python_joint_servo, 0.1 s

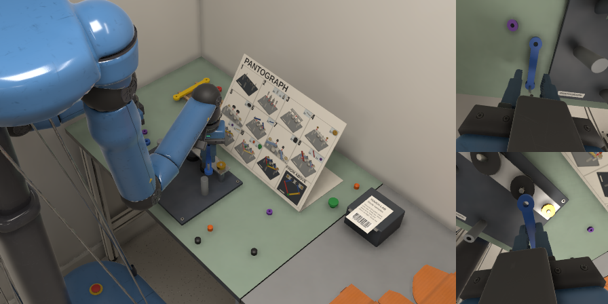R joints -19 2 104 0 -106 -30, 425 -98 910, 0 -1 -100, 75 -66 0, 15. L joints -8 -14 107 0 -94 5, 346 178 843, 0 0 -100, -5 -100 0, 34. Torso joints 780. Base. Camera -340 -1011 2146, 47 51 -72, 74 -67 0
right.servo_j([-0.332, 0.032, 1.812, -0.006, -1.844, -0.518])
right.gripper.move(0.015)
left.servo_j([-0.138, -0.241, 1.875, 0.000, -1.635, 0.085])
left.gripper.move(0.034)
torso.move(0.780)
base.move(0.000, 0.000, 0.000)

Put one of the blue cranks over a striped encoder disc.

right.servo_j([-0.363, 0.049, 1.784, 0.002, -1.838, -0.416])
right.gripper.move(0.000)
